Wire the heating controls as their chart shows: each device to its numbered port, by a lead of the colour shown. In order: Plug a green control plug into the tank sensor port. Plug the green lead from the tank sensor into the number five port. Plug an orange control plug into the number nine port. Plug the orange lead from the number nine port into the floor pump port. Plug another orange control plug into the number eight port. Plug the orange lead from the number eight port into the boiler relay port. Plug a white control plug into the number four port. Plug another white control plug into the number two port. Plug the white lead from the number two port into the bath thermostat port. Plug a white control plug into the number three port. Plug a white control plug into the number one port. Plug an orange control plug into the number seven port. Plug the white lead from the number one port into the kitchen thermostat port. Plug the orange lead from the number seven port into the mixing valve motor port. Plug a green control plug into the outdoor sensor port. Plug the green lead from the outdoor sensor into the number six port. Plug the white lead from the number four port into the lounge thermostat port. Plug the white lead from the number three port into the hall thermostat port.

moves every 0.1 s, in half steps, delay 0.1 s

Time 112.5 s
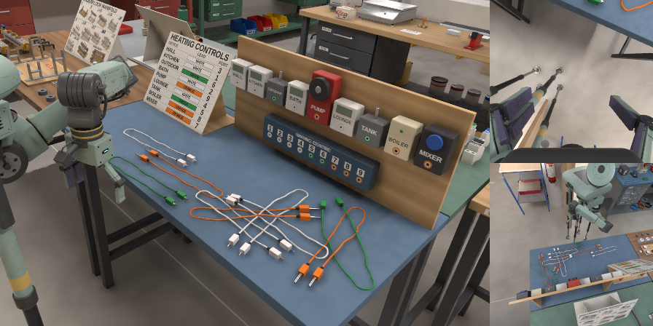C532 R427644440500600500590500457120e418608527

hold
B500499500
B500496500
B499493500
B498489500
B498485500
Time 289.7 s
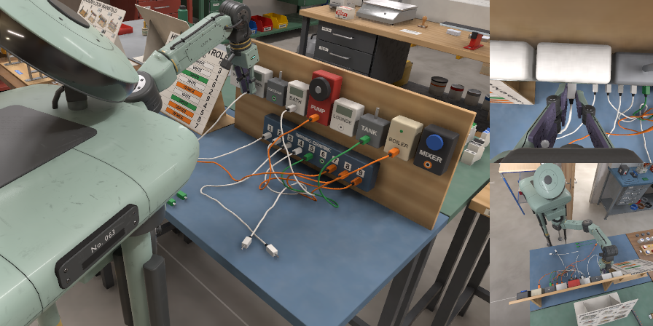C532 R512625564522595523573500431014e443605490

R505504505
R502504502
R500504500
R500502500
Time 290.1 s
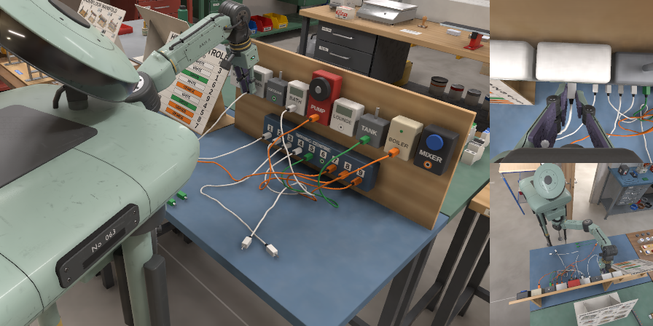C532 R512625564523594524573500431014e442605490

R500502500
hold
hold
R500502500500500500514
R500502500500500500512
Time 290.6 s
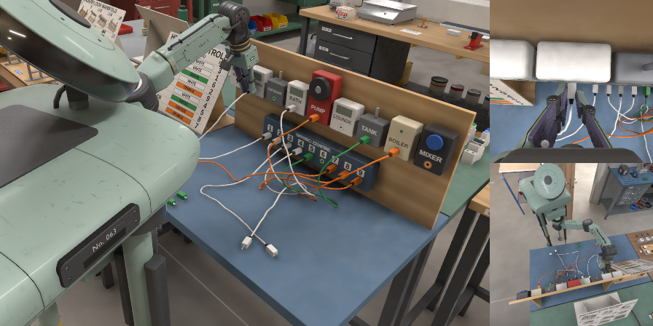C532 R512625564523594525573500431015e441606490

hold
hold
R498498498
R498496498
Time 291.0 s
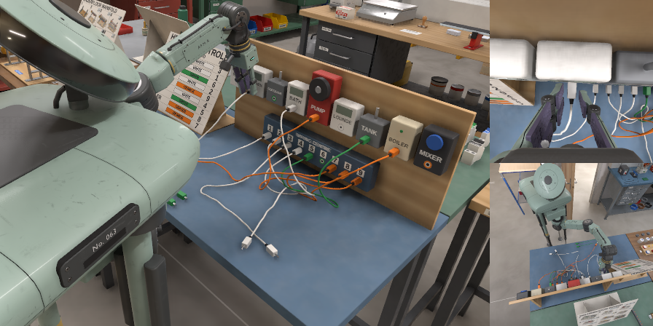C532 R512625564523594525573500431026e440606490

R489488490
R477476477500496500500e473480488
R458468466500482500500e456482484
R443470460498462502500e448490483
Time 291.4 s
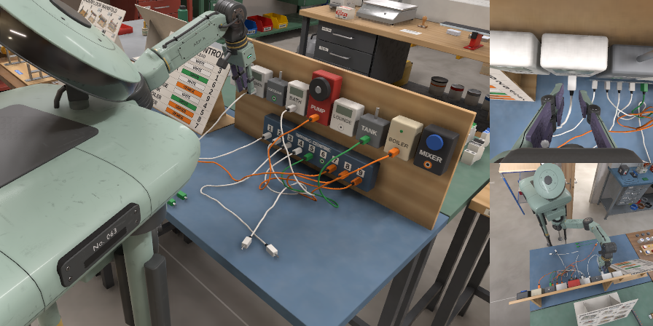C532 R509621560523594526575500433026e437604488

R427488459498446502500
R413506458498434502500
R403518458496428501500
R401524460496426499500e429484458
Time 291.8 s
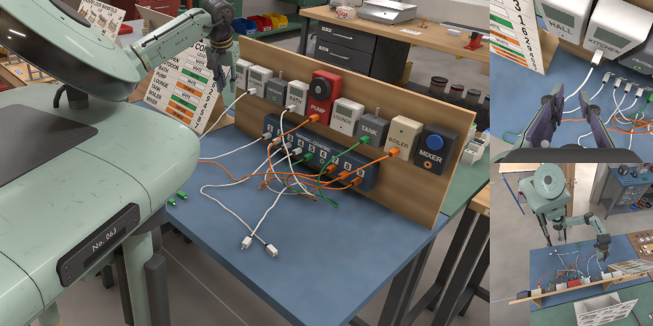C532 R492620551510594532595500469026e423602483

R399528460496426499500e434482454
R399530460496426499500e440500465
R403536460494428499500e445518476
R406546463494430499500e447520476
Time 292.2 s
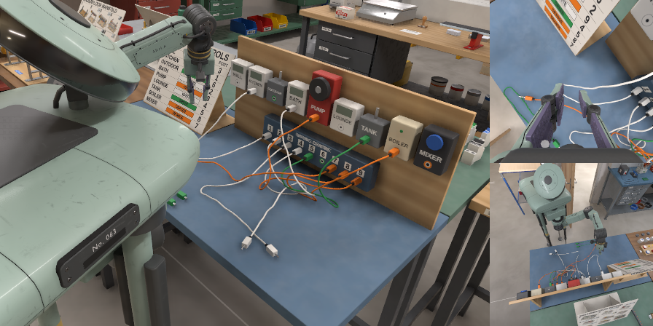C532 R471626542494595531598499521026e409600474

R410558463496428499500e450514471
R420568467496428499500e456512472
R426574469496428499500e461514474
R426576469496428499500e463516475
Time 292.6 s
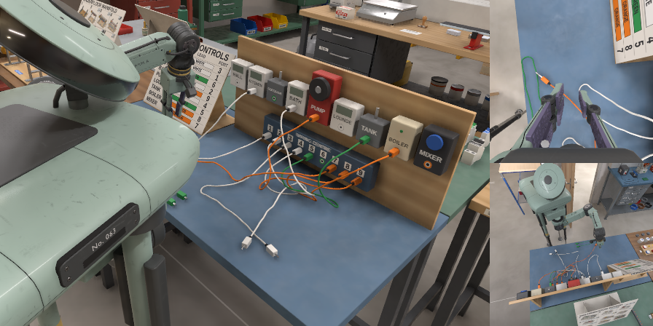C532 R453639535481596522573499568026e398603468

R431574470496430497500e467518477
R435574473498428498500e469520479
R446570478498432498500e476520486
R468556485498446498500
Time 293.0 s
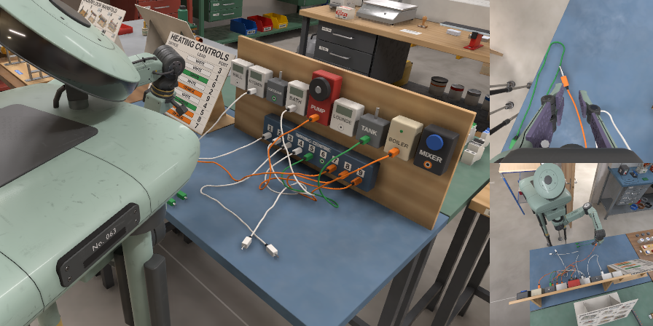C532 R439655529474596508530500596027e390607463

R485542492500464498500
R496532497500482500500
R500524500
R500518500
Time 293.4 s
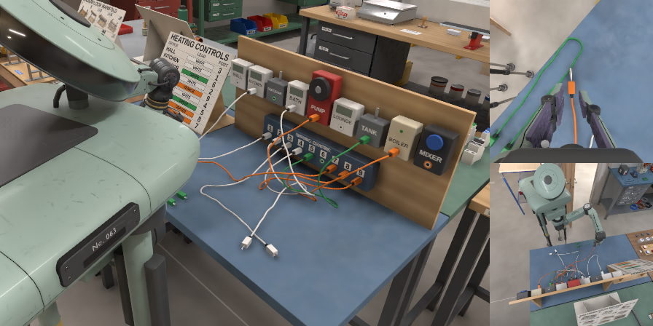C532 R436663527474597502507500600026e387611463

R500510500
R500504500
hold
R500502500
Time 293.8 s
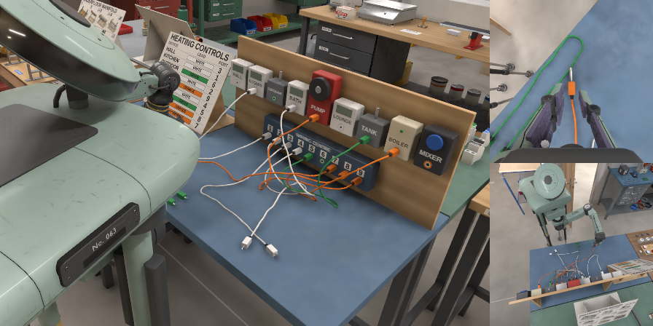C532 R436665527474597502507500600026e387612463

hold
hold
hold
R500502500500498500500
R500506500
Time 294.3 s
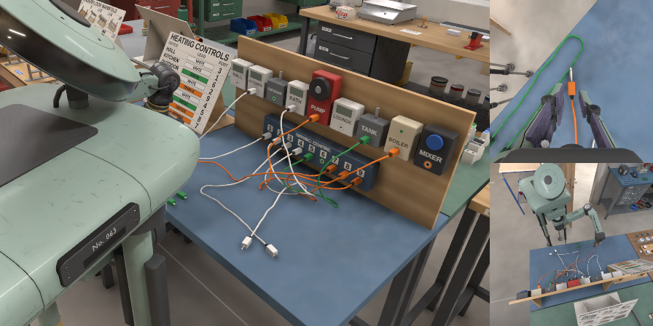C532 R436666527474597502507500600026e387612463

R502514502500496500500
R502520502500494500500
R500524500500494500500
R500524500500496500500e498504500
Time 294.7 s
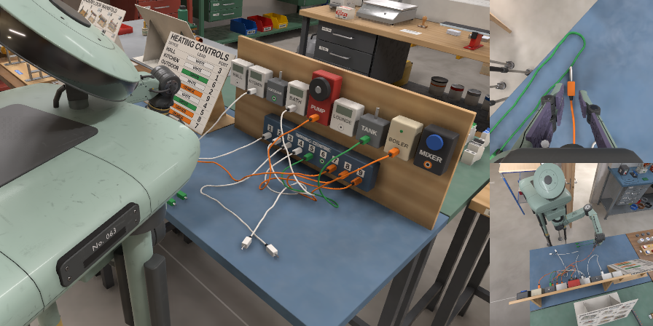C532 R436669528474597501504500600026e387614464

R500520500
R500514500
R500508500
hold
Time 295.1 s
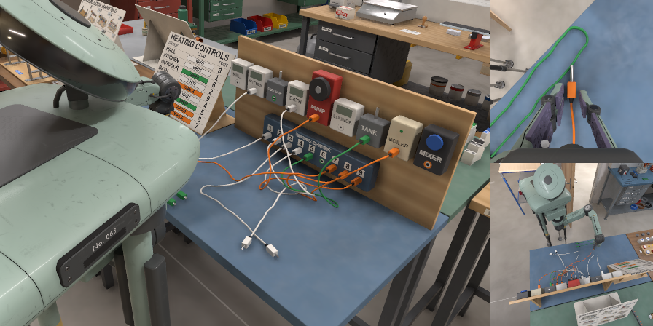C532 R436673528474597501502500600026e387615464

hold
R500500500500500500474
hold
hold
hold
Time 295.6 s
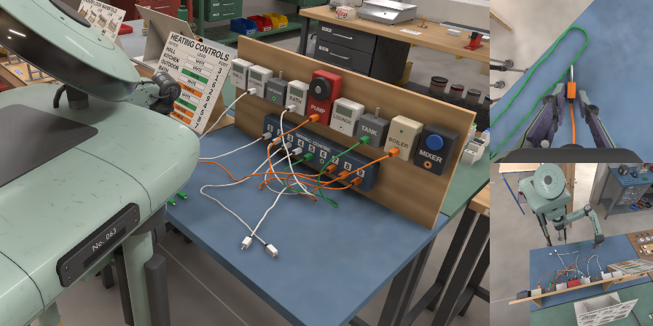C532 R436673528474597501502500600019e387615464

hold
hold
hold
hold
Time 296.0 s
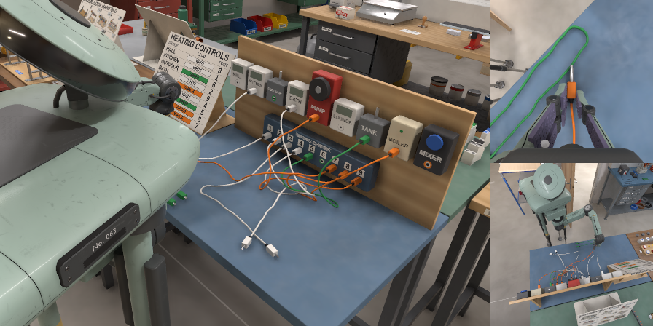C532 R436673528474597501502500600014e387615464

hold
hold
R504488499
R508472497
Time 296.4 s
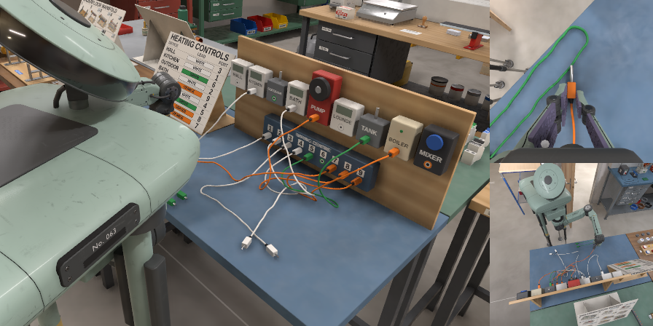C532 R436673528474597501502500600014e387615464

R515440492502502500500
R524414487506504501500e514456490
R535406481510512501500e512454486
R544410474514522502500e506468487
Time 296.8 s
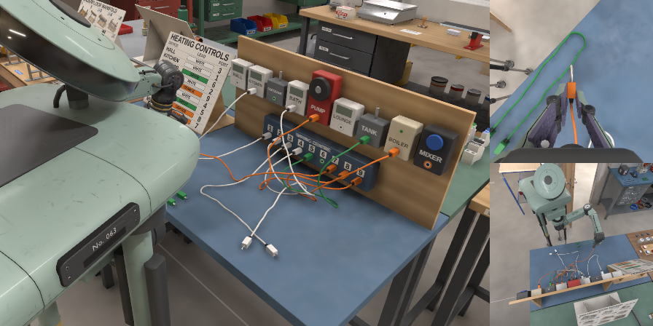C532 R439661526474596503504498600014e389609463

R556424463518528502500e501488492
R563436454520532503500e501492494
R565448451522532503500e502498500
R565450451522532501500e506494503
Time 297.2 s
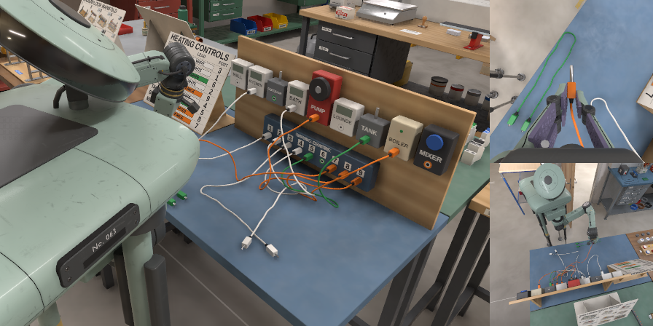C532 R451644519475594521523485596014e390605461

R568452449520532501500
R568452449520532501500e515490510
R568452449518532499500e518494515
R570452449518534499500
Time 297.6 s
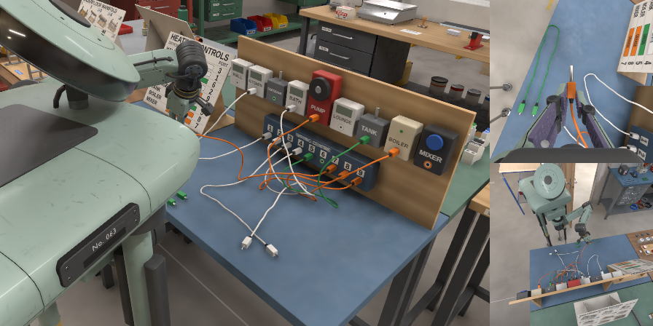C532 R465633508481589542545470584014e392603462

R572450447518534499500
R572448445519534497500
R575450444517534496500
R579452440515536496500
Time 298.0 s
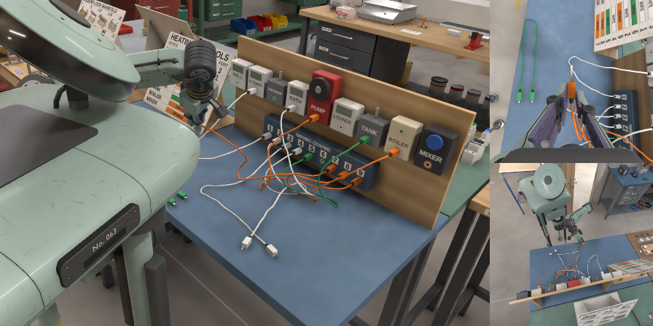C532 R480623496494582557563459566014e397599464

R584462437511536493500e540472514
R588472434509536493500
R586484433507536493500
R588490432505538495500
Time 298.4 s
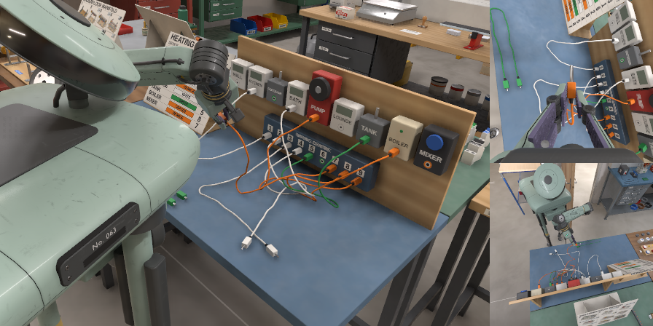C532 R497614483513576564576451543014e406593468

R588492432503538496500
R588492432500538498500e579496539
R588492432498538500500e591502543
R588494434496536501500e605508545
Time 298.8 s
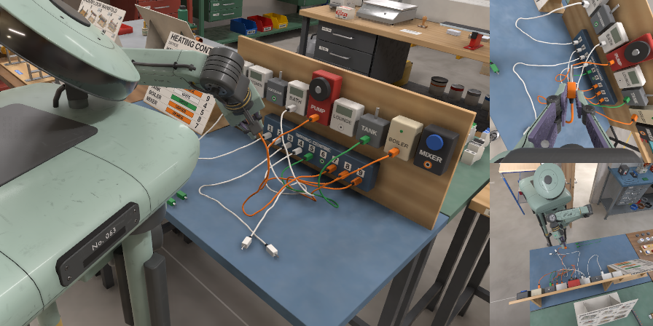C532 R516612468531574560583448520014e420589473

R589494430495536505500e608504533
R587494429495538507500e615508526
R584492431497536510500e613504514
R586492433496536512500e620510509
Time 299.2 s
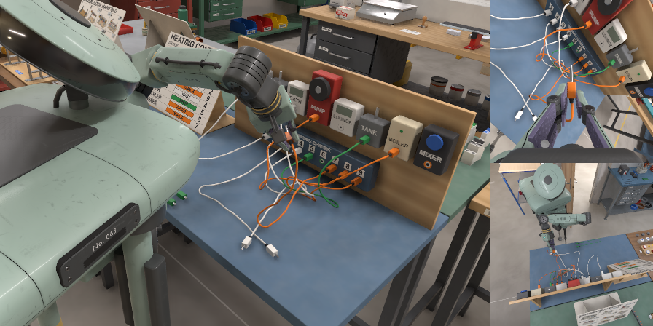C532 R535610453543577547588452498014e443590481

R590496436498536514500e621510499
R592500446498536516500e624522495
R597508469499534518500e610524491
R598518492501534518500
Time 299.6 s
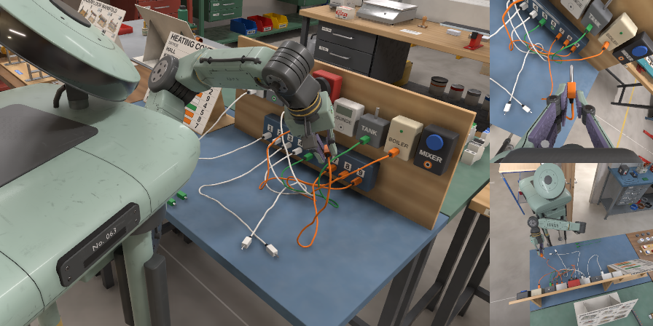C532 R554609440545583534589462475014e470592481

R598524506503534519500
R595526513501532518500
R595526517501532518500
R595526517499534518500
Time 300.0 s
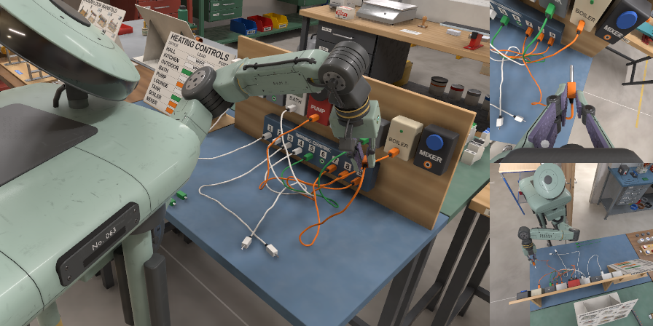C532 R575614440538589524585476454014e488596477

R594526519500534516500
R596526523498532516500e568520461
R579526529498524512500e556516463
R560522533499516510500e543514470
